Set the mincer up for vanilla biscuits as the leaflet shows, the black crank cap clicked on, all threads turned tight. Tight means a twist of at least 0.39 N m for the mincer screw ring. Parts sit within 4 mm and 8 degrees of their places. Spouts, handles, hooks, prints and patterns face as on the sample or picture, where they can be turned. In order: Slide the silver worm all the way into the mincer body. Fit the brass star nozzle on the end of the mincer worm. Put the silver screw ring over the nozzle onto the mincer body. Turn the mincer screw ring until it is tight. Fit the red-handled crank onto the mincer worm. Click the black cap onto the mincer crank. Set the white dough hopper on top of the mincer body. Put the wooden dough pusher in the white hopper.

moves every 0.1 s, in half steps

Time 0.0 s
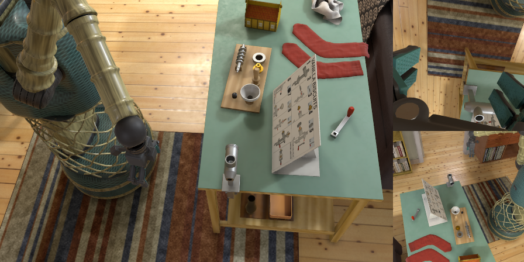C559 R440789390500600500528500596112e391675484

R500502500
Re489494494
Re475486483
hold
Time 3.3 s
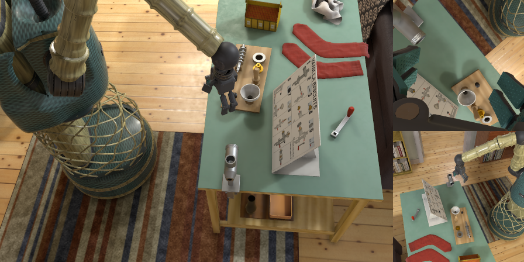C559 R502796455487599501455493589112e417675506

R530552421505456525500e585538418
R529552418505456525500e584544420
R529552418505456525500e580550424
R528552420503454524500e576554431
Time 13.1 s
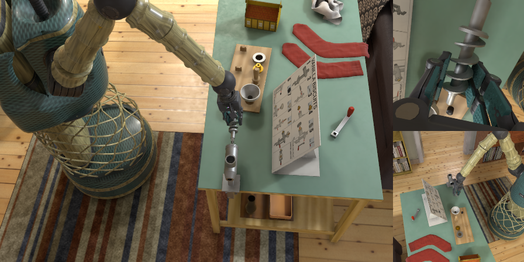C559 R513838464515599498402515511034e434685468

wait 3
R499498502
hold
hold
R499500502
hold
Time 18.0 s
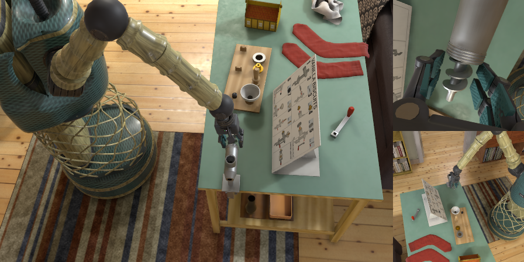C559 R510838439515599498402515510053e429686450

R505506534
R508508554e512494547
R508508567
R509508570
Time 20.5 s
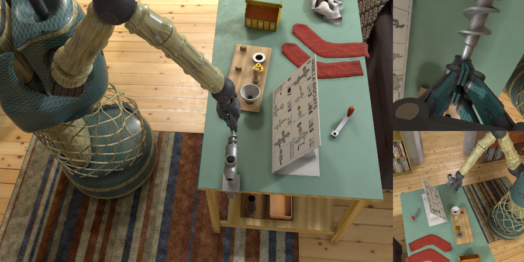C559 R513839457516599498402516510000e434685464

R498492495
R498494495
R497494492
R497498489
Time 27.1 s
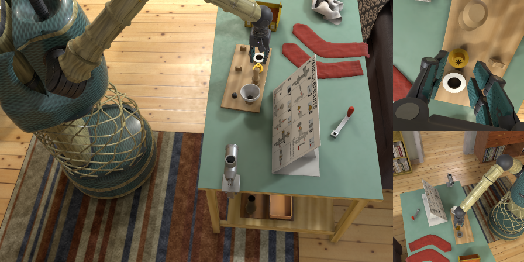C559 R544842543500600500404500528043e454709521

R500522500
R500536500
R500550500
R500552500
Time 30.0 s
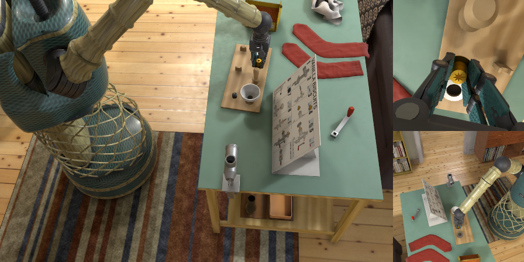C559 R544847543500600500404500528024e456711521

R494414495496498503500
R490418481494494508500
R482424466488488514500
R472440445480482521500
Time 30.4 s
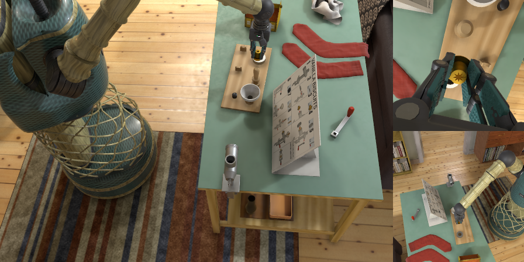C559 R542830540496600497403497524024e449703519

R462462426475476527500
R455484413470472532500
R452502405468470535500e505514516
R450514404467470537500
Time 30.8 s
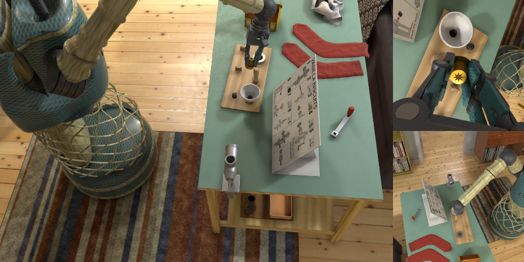C559 R533823521477593473403478506024e448702520

R450518404465470536500
R451518403465470536500
R452520405465470536500
R452520405465468536500
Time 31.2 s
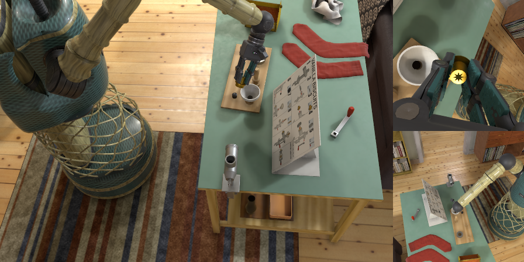C559 R522827500464576446412453493024e451707524

R452520405465468536500
R453518404466468534500
R455520405466468534500
R457522405465468536500e516532522
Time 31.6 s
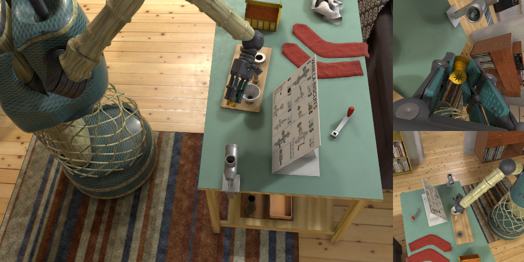C559 R514830482463554424426433489024e453713531

R458522406465470536500e522532505
R463526406468470535500e525542513
R467530407468468535500e529546506
R474532412468468535500e536550492
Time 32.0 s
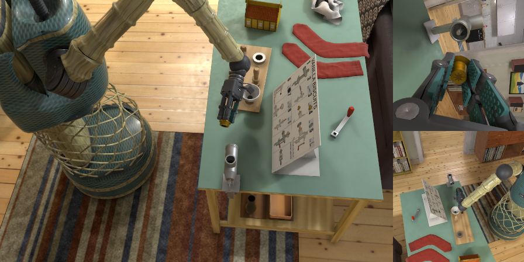C559 R505835460474521406452413494024e459722532

R481534416470472532500e536558501
R488530435476478524500
R493522461485486515500
R496512482494492508500
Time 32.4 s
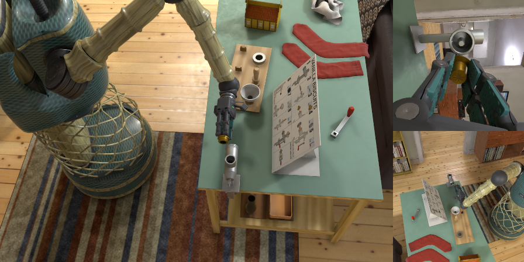C559 R502840446488501401468405503024e465733533

hold
R499502497
R498502499
R500502500
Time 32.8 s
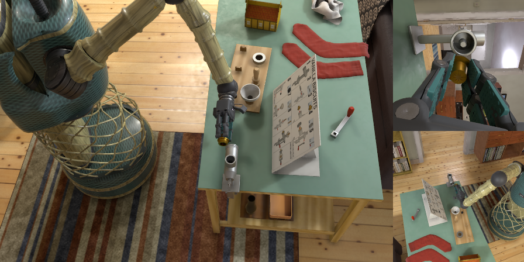C559 R502841445489500401470405503024e465734533

R507500499
R516496499
R526494498
R534492495
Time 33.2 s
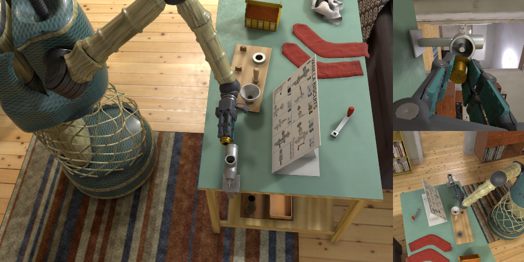C559 R505840445489500401470405503024e465734533

R532492490500498500500
R523494487
R513498489
R504500493
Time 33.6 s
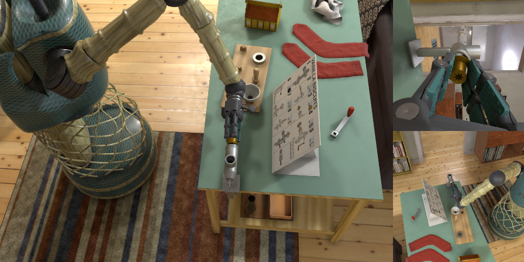C559 R511839442490500401470405503024e466734531

R500502496
hold
hold
hold
R498500499
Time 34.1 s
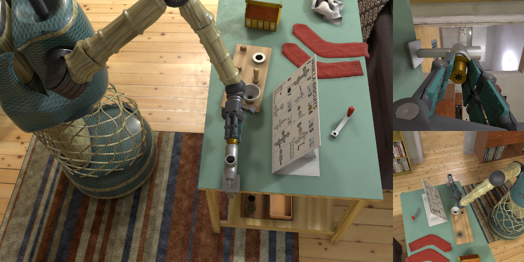C559 R511839442490500401470405503024e467734530

R498500495
R499500493
R498502490
R498502490
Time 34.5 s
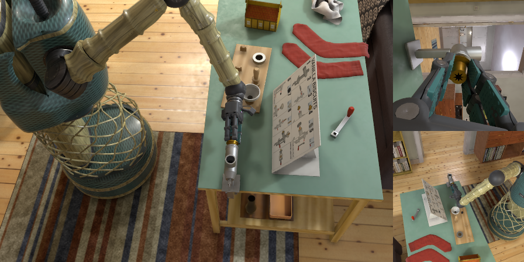C559 R510839440490500401470405503024e467734530

R497500487
R497500487
R498502486
R497502487e502494488
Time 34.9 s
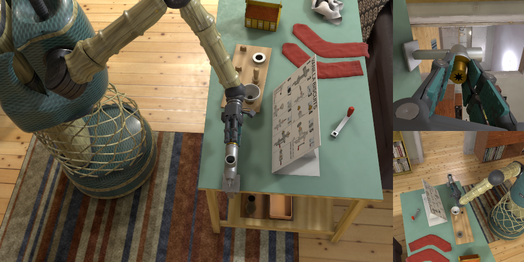C559 R510839438490500401470405503024e467734529

R497502489
R498502490
R499502488
R497502487
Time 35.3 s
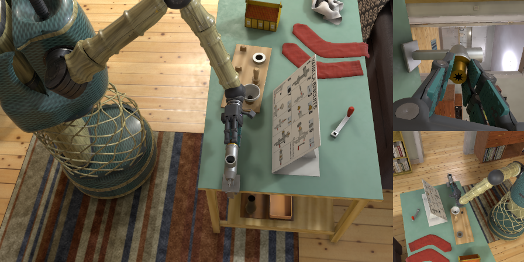C559 R510839437490500400470405503024e468734527

R500502500
hold
hold
hold
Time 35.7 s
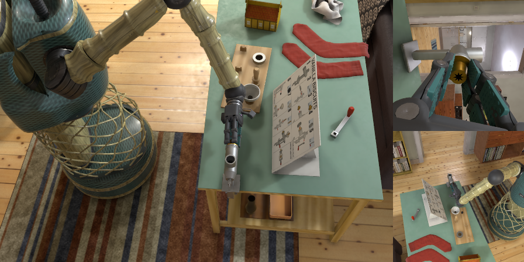C559 R510839437490500401470405503024e468734528

hold
R498502499
R499502497500500500510
R498502495500500500509
R498502490
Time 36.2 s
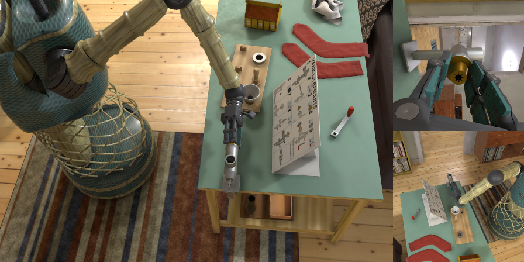C559 R510839436490500400470405503033e468734527

R498502490
R500502500
hold
hold
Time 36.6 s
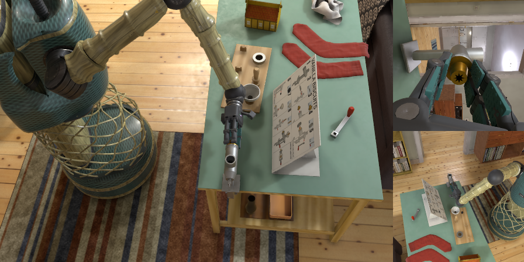C559 R510839436490500401470405503033e468734527

hold
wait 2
R500502504
R500502509
R502502517
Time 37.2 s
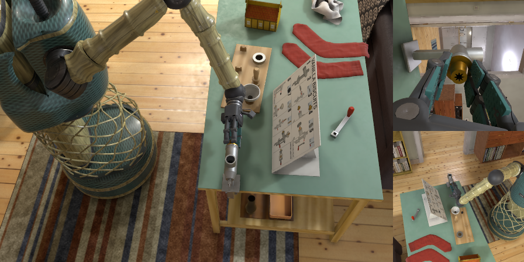C559 R510839437490500400470405503033e468734528

R503500524
R504500536
R505498547503500499515
R508492563510502498500
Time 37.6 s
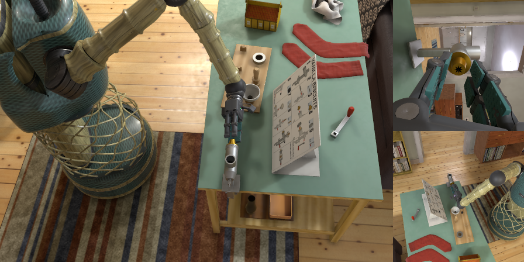C559 R511839443490500400470405503033e466734532

R512484576520502497540e469444500
R517470590532504494527e456414480
R519458598544504493500e447392459
R522450601551504493500
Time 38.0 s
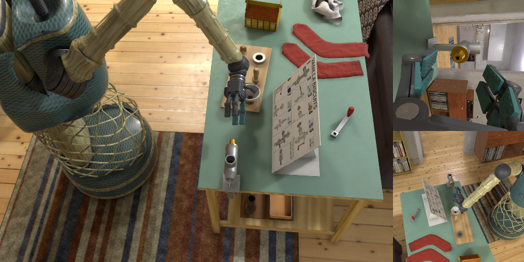C559 R514832463489523403466408482073e457718529

R524448602556506493500
R526452606556506491500
R530458608556506491500
R531468610556506493500
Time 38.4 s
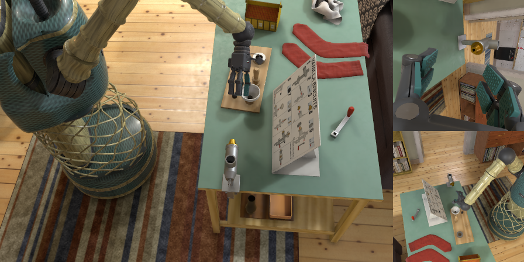C559 R519823484488556418460421453073e447699514

R531480613554504492500
R535496615552504491500
R539510617549504492500
R540526613547504493500
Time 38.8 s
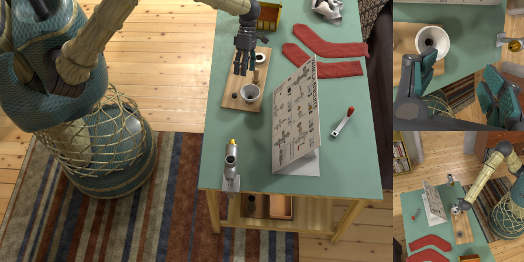C559 R527819511491585448454450426073e447696502

R541538612545504492500
R541548607540504492500
R541556603535502493500
R541566600532502494500
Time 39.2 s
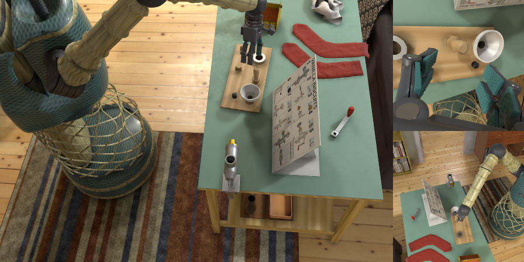C559 R536828535494597474451475417073e456704497

R542572596531502493500
R539572590529502492500
R535566581524502492500
R527552561519500494500
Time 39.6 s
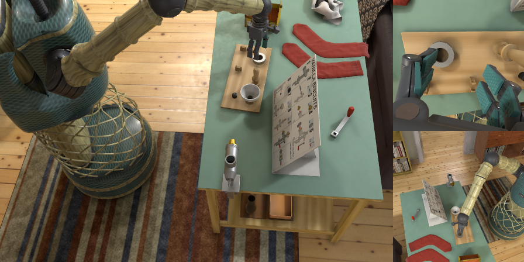C559 R544842554498600494449494414073e465717499

R518536539513500496500
R510518519
hold
hold
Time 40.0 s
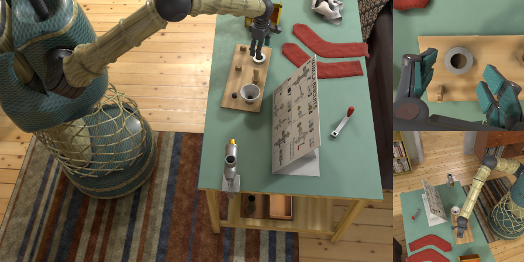C559 R547846560500600499448499414073e468722500

hold
hold
R498516499
R498530499
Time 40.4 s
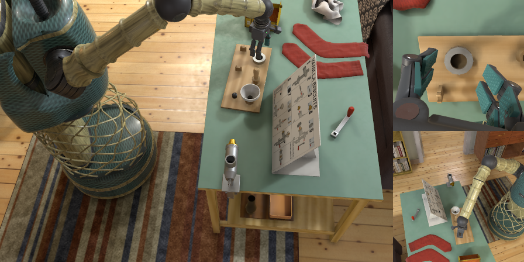C559 R547847559500600500448500414073e468722500

R500544500
R500550500
R500548500
R500540500
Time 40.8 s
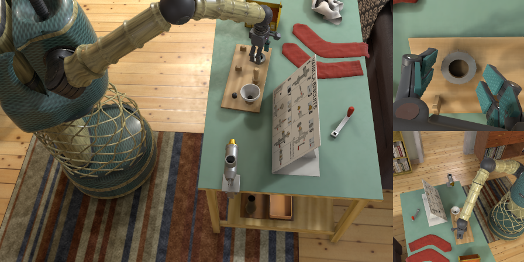C559 R547856559500600499449499414073e471727502

R499530502
R499520502
hold
R498504499
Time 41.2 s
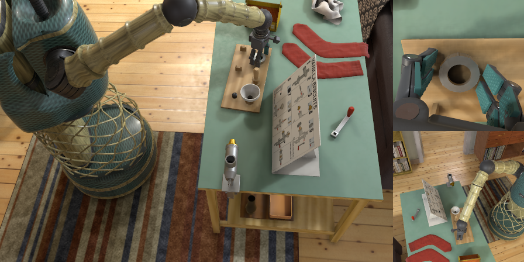C559 R547861560500600500448500414073e472730502

R498502499502500501460
R500502500500500500460
R500502500500500500460
R499500502500500500460
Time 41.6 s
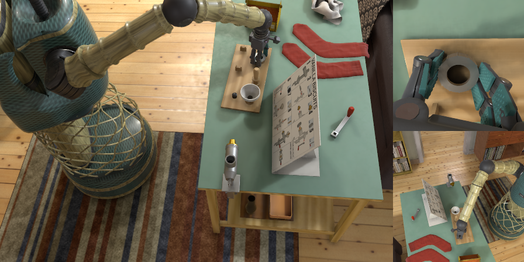C559 R547861559500600500448500414056e472730502

R500500500500500500490
R500502500500500500490
R500502500500500500490
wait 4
R498486499
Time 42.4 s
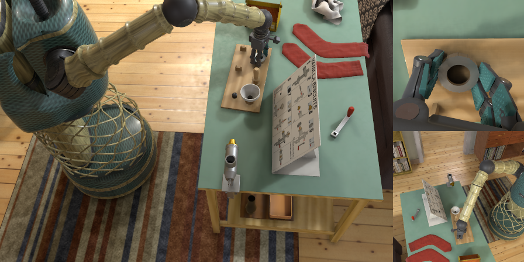C559 R547861559500600500448500414056e472730502

R498470499
R492446494497498501500
R484428483493494505500
R469424459483488511500
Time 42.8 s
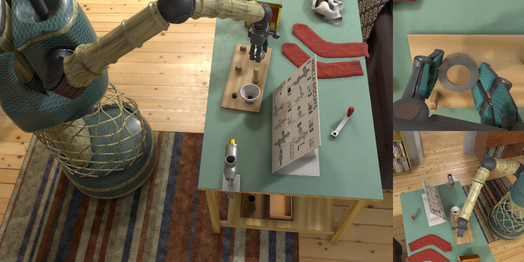C559 R545851558498600498450497413056e469723500

R452432437473482518500
R436446419466476523500
R428454409461472527500
R425460401458472530500
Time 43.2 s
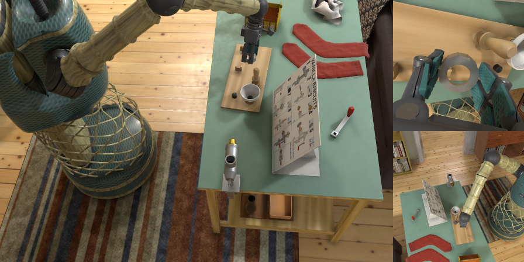C559 R532838541487596474468471410056e462713499

R425462396456472529500
R429464393454472528500
R435468390452474527500
R447476385453476525500
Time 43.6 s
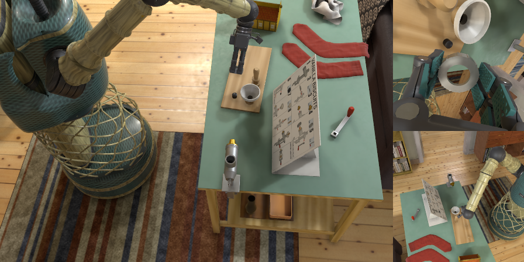C559 R517830518478578442494440421056e456705502

R457484379452478523500
R466490374452480518500
R475496374453482516500
R485502373455486513500e511520526
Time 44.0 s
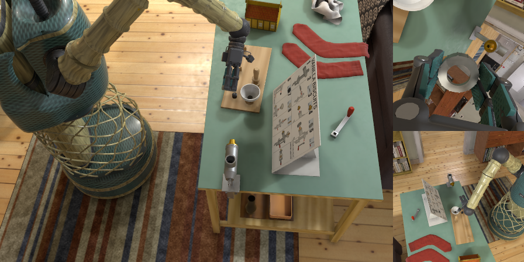C559 R510828495479555419512420442056e454705508

R493508370456488511500e519530524
R499514371455488508500e526542527
R504518376456488507500e534552526
R508520380460490504500
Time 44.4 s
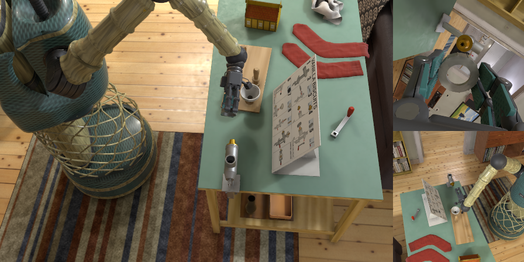C559 R509830467483525405522407471056e460714513

R509520387464490504500
R507516416473492504500
R505512446481494502500
R502506474
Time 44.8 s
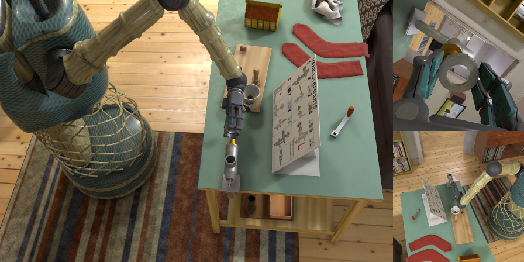C559 R511833447488503401526404494056e467725516

R500504491
hold
hold
R500512500
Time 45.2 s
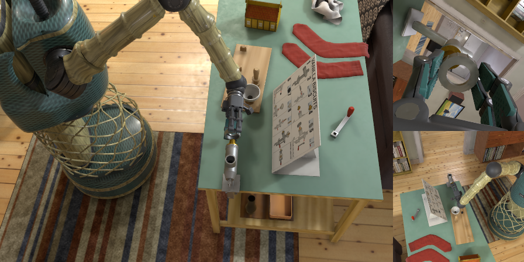C559 R511834444489500401526403497056e467726516

R500520500e507512495
R500526500e510514494
R500524500
R500514500
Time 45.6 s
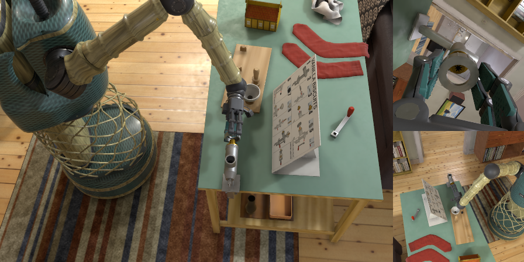C559 R511838444489500401526403497056e469729515

hold
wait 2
R499502497
R499502493
R498500490
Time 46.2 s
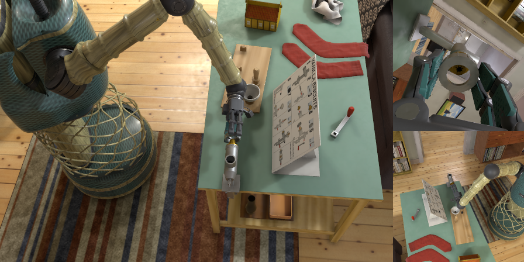C559 R511839443489500401526403497056e470730515

R498500490
R498500490
R497502489
R497502487
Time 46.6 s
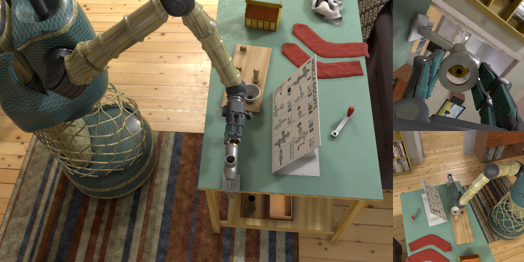C559 R511839441489500401526403497056e470730514

R497500487
R499500488
R498500490
R498502490
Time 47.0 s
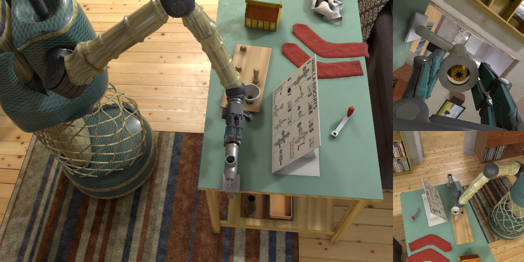C559 R510839439489500401526403497056e470730513

R498502490
R499502488
R497502487
R497502489
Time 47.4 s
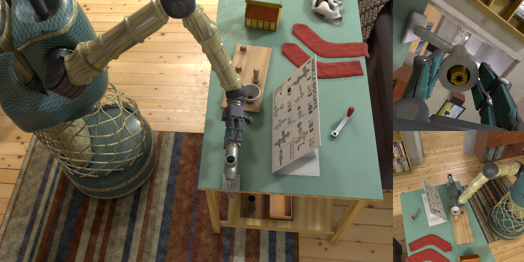C559 R510839436489500401526403497056e471730512

R498500490
R498500490
R497502487
R498504490
